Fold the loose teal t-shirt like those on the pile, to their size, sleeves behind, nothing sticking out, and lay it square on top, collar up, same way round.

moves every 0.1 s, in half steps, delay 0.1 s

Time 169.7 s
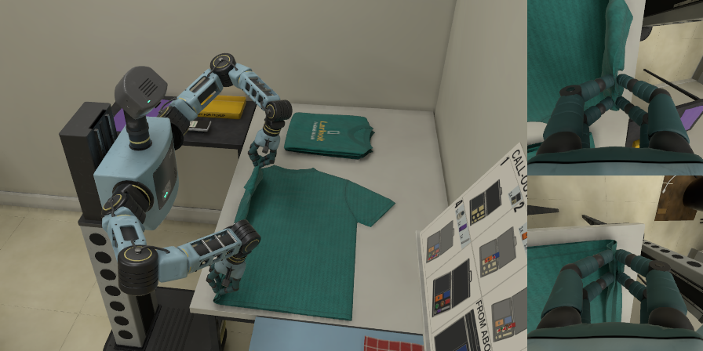C537 R459803518464593505408463514000t518492628i519507628m481508629r481492629e419734471 L488781639469595505406468514000t519509629i519494628m481492628r481508629e458722696

R518506498501500502500 L565526490501500502500e538500453
R518508498 L563532490
R518510498499500503500 L561536491
R517510496 L558540490498500501500
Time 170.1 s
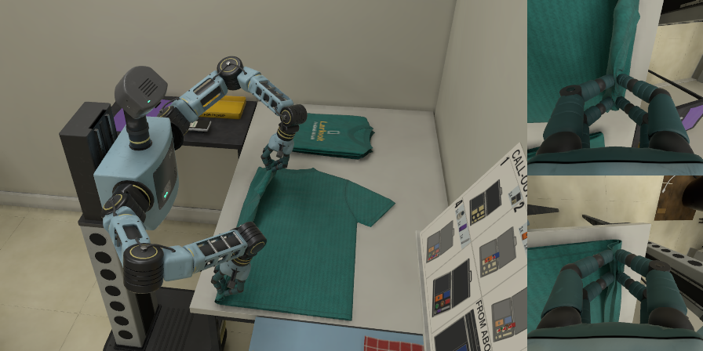C537 R462804518463593506408462514000t518492628i519507629m481508629r481492629e422734472 L497784637467594506407467514000t519509629i519494628m481492628r481508629e464722688

R515512497499500503500 L557544491
R515512497 L552548492499500503500
R513514498501500502500 L548552492
R513514498501500502500 L543556493501500502500
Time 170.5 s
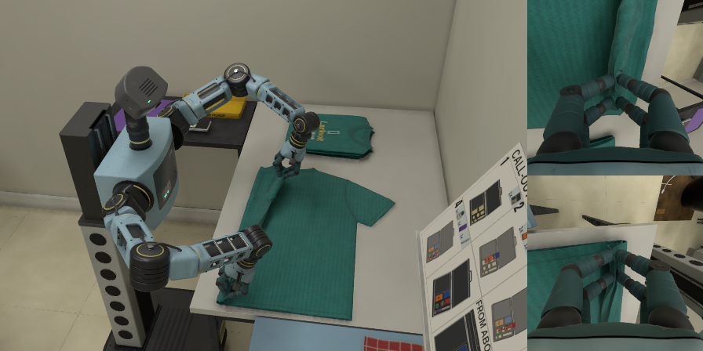C537 R465806517461592506409461514000t518492628i519507629m481508629r481492629e425734474 L508792635466594505407465514000t519509629i519494628m481492628r481508629e470725682

R511516498 L539560493
R511516498499500503500 L533562495501500502500e526546466
R509518499 L525562498e521548474
R507516500499500503500 L518556498e518542476
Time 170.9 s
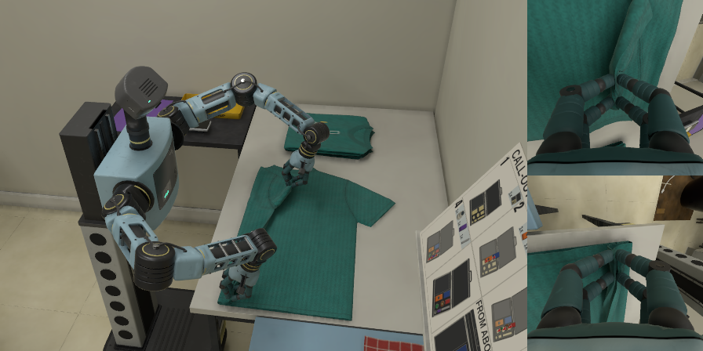C537 R467809517460591506410459514000t518492628i519507629m481508629r481492629e427735475 L515801634464593506408464514000t519509629i519494628m481492628r481508629e475731675

R503514501501500502500 L512550499500500500500
R500510500 L506538498
L502530499
R498504501500500500500
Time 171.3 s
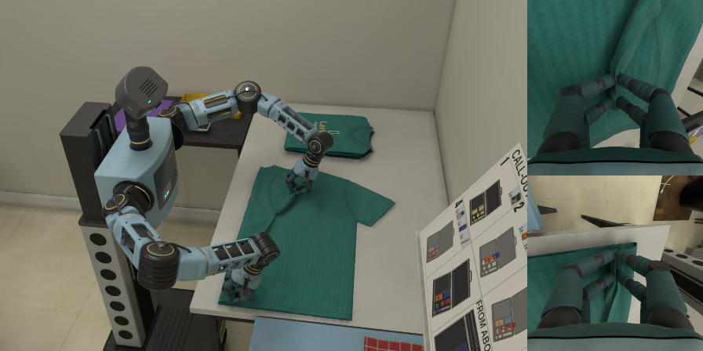C537 R468811517459591506410458514000t518492628i519507629m481508629r481492629e429736476 L518809634463593506408463514000t519509629i519494628m481492628r481508629e477737672

R498502501
L498502501
hold
hold
hold
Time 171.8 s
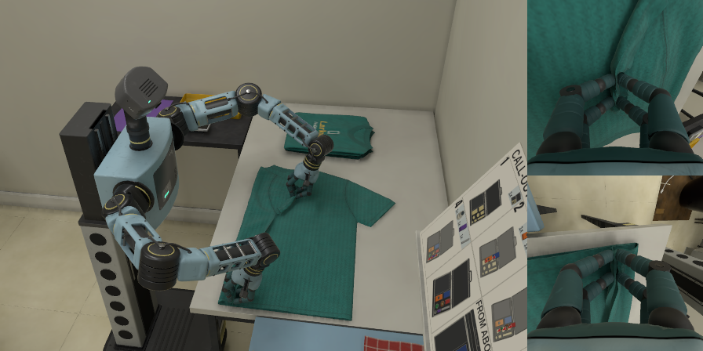C537 R468812517458591506410458513000t518492628i519507629m481508629r481492629e429736476 L518812634463593506408463514000t519509629i519494628m481492628r481508629e477738672

hold
L498500504
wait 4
R500498500t501519490i500472481m500471480r500530480 L498498501t500480489i500528481m500530480r500469479
R500498500501500497500t501518491i500473483m500472482r500529482 L500498500499500498500t500483491i500525485m500527484r500472483
R500496500499500496500t500513494i500480489m500479488r500522488 L500496500t500488495i500518491m500520490r500479489
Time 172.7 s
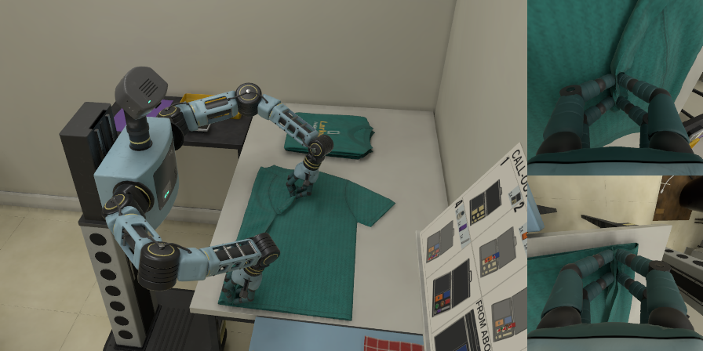C537 R469812517458591506410458513000t518492628i519507629m481508629r481492629e429736476 L518812634463593506408463514000t519509629i519494628m481492628r481508629e477738672

R500496500498500494500t500501500i500496498m500495498r500505498 L502496499499500496500t500489496i500515493m500517492r500482491
R502496499498500494500t500493502i500507502m500506502r500493502 L503496501499498496500t500493498i500509496m500512495r500488494
R503496501t501489502i500512502m500511502r500489502 L503496501499498496500t500502500i500497500m500499500r500500499
R503496501499500496500t501489502i500513502m500512502r500488502 L501496502499500496500t500509501i500489502m500490502r500509501
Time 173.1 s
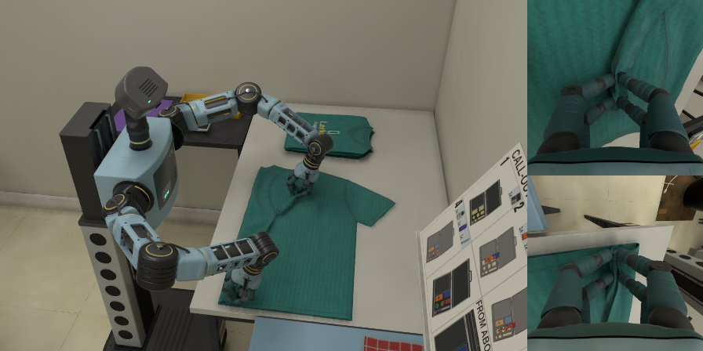C537 R469812517461592506409461514006t518488630i519510630m481511630r481489630e429736475 L519811634465594505407465514000t519510629i519493629m481492629r481509629e477738672

R501496502499500496500t500493501m500510501 L500496500499500496500t500510502i500487503m500489503r500510502
R501496502498500494500t500496500m500505500r500495500 L500496500498500494500t500510502i500487503m500487502r500513502
R500496500498500494500t500495500i500505500m500505500r500495500 L502496499t500506501i500491501
R502496499498500494500m500503500 L503494501499500496500t500505500i500493500m500493500r500507500
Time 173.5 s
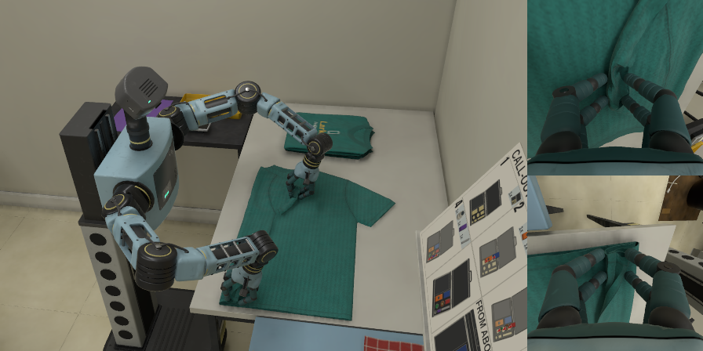C537 R470811517464593505408463514027t519479631i519521631m481522631r481479631e428736475 L519811634468594505406467514024t519520631i519481631m481480631r481520631e477737673

R502496499499500496500t500495500i500506500m500505500r500494500 L503494501499500496500t500504500i500495500m500495500r500505500
R503496501499500496500i500504500r500496500 L503496501499500496500t500505500i500495500m500495500r500505500
R501496502501500494500t500495500i500505500m500505500r500494500 L500496500499500496500t500505500i500495500m500495500r500505500
R501496502500500493500i500504500m500504500r500496500 L501496502499500496500t500505500i500495500m500496500r500505500
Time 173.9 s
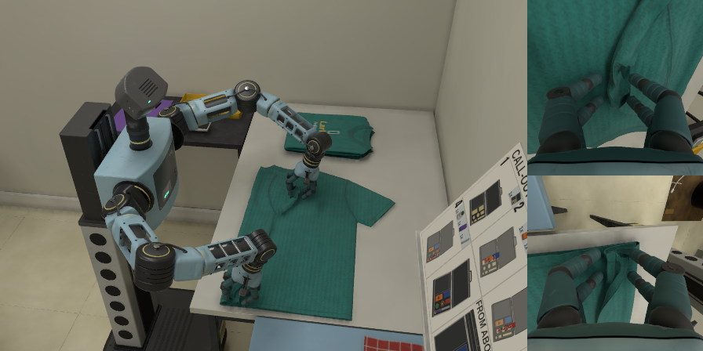C537 R470811516466594505407466514037t519473631i519527631m481527631r481473631e427735475 L520810634470595505406469514036t519526631i519474631m481474631r481526631e476737674

R502494499 L501494502498500494500m500497500
R503486498498500494500 L501490502
R504476499t500499500i500502500m500502500r500498500 L503482501t500501500i500498500m500498500
R504462499498500494500t500499500 L504472499499500496500t500501500r500501500
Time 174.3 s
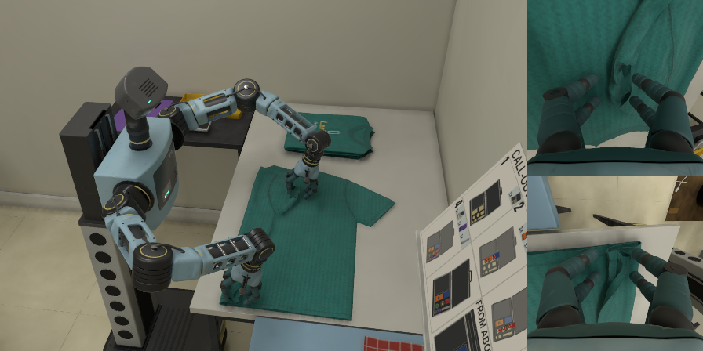C537 R471810516469595505406469514044t519470631i519530631m481530631r481470631e426735474 L521810634472596504405472514043t519530631i519470631m481471631r481530631e476736675

R506450498498500494500t500498500i500502500m500502500r500498500 L506462498498500494500t500502500i500498500m500498500r500502500
R504442495499500491500e483478497 L507450500499500491500
R501438490498500489500t500498500i500502500m500502500r500498500 L510442501498500489500t500502500i500498500m500498500r500502500
R493442478499500488500 L513436501498500489500
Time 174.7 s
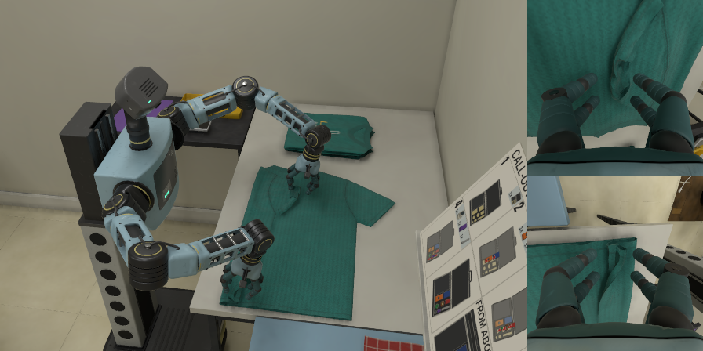C537 R472802516473596504405473514047t519468631i519531631m481531631r481469631e424733474 L522804633476597503404475514047t519532631i519469631m481469631r481531631e475734676

R486446464498500487500t500498500i500502500m500502500r500498500 L514436503498500489500t500502500i500498500m500498500r500502500
R477452448498500487500 L515436504498500489500
R469458434497500488500t500498500i500502500m500502500r500498500 L516436506499500488500t500502500i500498500m500498500r500502500
R463464426498500489500 L518436509499500488500m500498500e490472499
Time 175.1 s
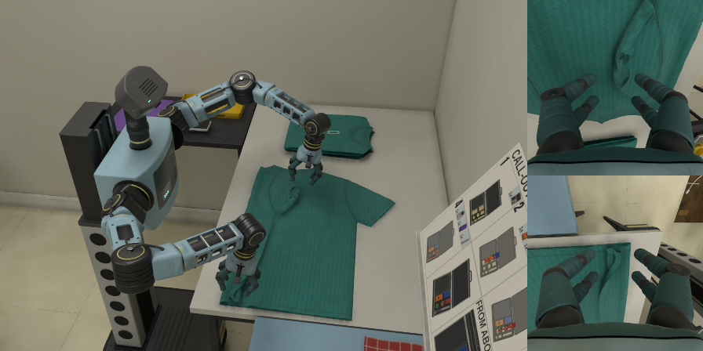C537 R471794511480598504403479514050t519467631i519533631m481533631r481467631e416732471 L524795634481598502403480514050t519533631i519467631m481467631r481533631e474729677

R461470423498500489500t500498500i500502500m500502500r500498500 L518436512499500488500t500502500i500498500m500498500r500502500
R459478424498500489500 L520436516498500489500m500498500
R460486428497500488500t500498500i500502500m500502500r500498500 L519438518498500489500t500502500i500498500m500498500r500502500
R459492431497500488500t500499500 L520440520498500489500t500501500r500502500
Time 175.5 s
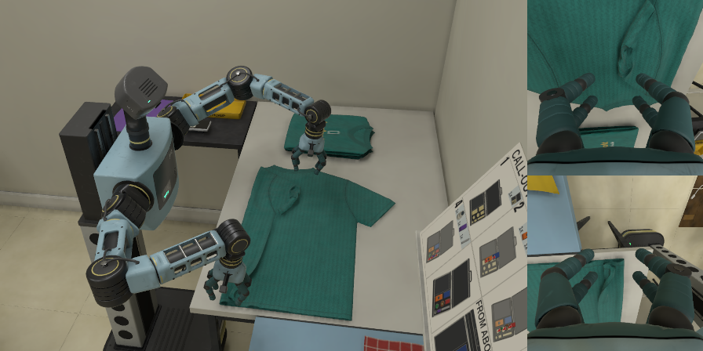C537 R465789497487599503402487515054t519465631i519535631m481535631r481465631e403738466 L528783635488599501402487514054t519535631i519465631m481465631r481535631e472725678

R457494432495500489500t500498500i500502500m500502500r500498500 L522440522499500488500t500502500i500498500m500498500r500502500
R455494432496500491500t500499500m500502500 L523440523499500488500t500501500i500498500r500502500
R453494433496500491500t500499500i500502500m500502500r500498500 L524440525499500488500t500501500i500498500m500498500r500502500
R455496439498498489500t500499500 L522446526498500489500t500501500
